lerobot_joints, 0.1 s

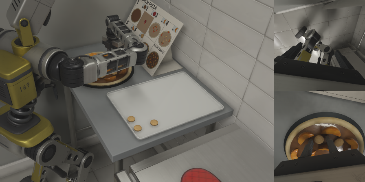R joints 86 24 -84 84 86 -94 -113, 492 -88 889, 0 0 -100, -13 -99 0, 43. L joints -23 17 -11 132 26 -103 59, 212 164 682, -6 -23 -97, 59 -79 16, 110. Torso joints 344. Base. Camera -603 -869 1722, 68 39 -62, 52 -85 4
{"right_j1.pos": 86.0, "right_j2.pos": 24.2, "right_j3.pos": -84.2, "right_j4.pos": 84.1, "right_j5.pos": 85.9, "right_j6.pos": -93.6, "right_j7.pos": -112.8, "right_grip.pos": 39, "left_j1.pos": -23.1, "left_j2.pos": 17.1, "left_j3.pos": -11.0, "left_j4.pos": 131.9, "left_j5.pos": 25.6, "left_j6.pos": -103.1, "left_j7.pos": 59.4, "left_grip.pos": 100, "t1.pos": 344.4, "forward.pos": 0.0, "left.pos": 0.0, "turn_left.pos": 0.0}

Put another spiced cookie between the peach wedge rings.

{"right_j1.pos": 87.9, "right_j2.pos": 25.3, "right_j3.pos": -82.8, "right_j4.pos": 85.6, "right_j5.pos": 87.9, "right_j6.pos": -96.5, "right_j7.pos": -111.9, "right_grip.pos": 39, "left_j1.pos": -23.1, "left_j2.pos": 17.1, "left_j3.pos": -11.1, "left_j4.pos": 131.9, "left_j5.pos": 25.5, "left_j6.pos": -103.1, "left_j7.pos": 59.4, "left_grip.pos": 100, "t1.pos": 344.4, "forward.pos": -0.2, "left.pos": 0.0, "turn_left.pos": 0.0}
